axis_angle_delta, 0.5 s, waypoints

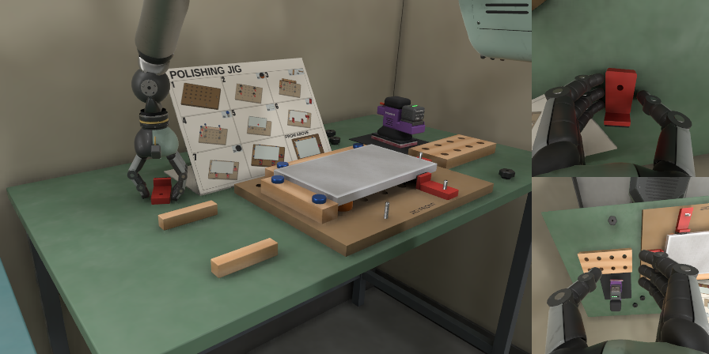R 382 -331 306, 0 0 -100, -17 99 0, 54, tips 0 -37 145, 23 35 146, 0 34 146, -23 35 146. L 595 439 17, 0 -1 -100, 32 95 -1, 48, tips 0 34 145, 23 -32 146, 0 -32 146, -23 -32 146. Base. Camera -336 654 405, 83 -43 -36, -45 -89 0

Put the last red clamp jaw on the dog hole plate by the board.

right position: 0.1 0.0 0.0; rotation: -0.76 0.60 0.26 0.1; gripper: 5.4; thumb: 0.0 0.0 0.0; index: 0.0 0.0 0.0; middle: 0.0 0.0 0.0; ring: 0.0 0.0 0.0
left position: 0.0 0.1 0.1; rotation: 0.92 0.35 -0.14 0.3; gripper: 2.8; thumb: 0.0 -1.2 0.0; index: 0.0 1.1 0.0; middle: 0.0 1.1 0.0; ring: 0.0 1.1 0.0
base: 0.0 0.0 0.0
